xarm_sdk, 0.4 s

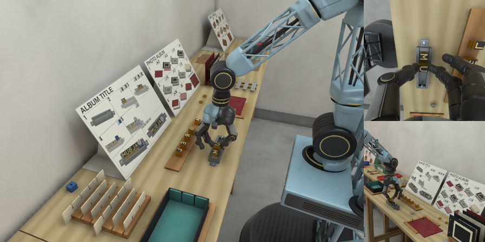R 446 154 63, 0 0 -100, 99 11 0, 19, tips 0 -24 176, 30 51 178, 0 18 179, -30 51 178. Base. Camera 209 931 681, 38 -75 -54, -90 -44 0
arm.set_servo_cartesian([445.6, 153.9, 63.2, -179.8, -0.3, 96.2])
arm.set_gripper_position(104)
arm.move_thumb(0.0, -23.8, 175.8)
arm.move_index(30.3, 50.7, 178.0)
arm.move_middle(0.0, 18.2, 178.7)
arm.move_ring(-30.3, 50.7, 178.0)
base.move(0.0, 0.0, 0.0)

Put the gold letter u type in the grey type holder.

arm.set_servo_cartesian([444.9, 157.7, 57.7, -179.8, -0.2, 95.8])
arm.set_gripper_position(24)
arm.move_thumb(0.0, -14.8, 173.1)
arm.move_index(30.3, 50.9, 177.8)
arm.move_middle(0.0, 4.1, 173.0)
arm.move_ring(-30.3, 50.9, 177.8)
base.move(-0.1, 0.0, 0.0)
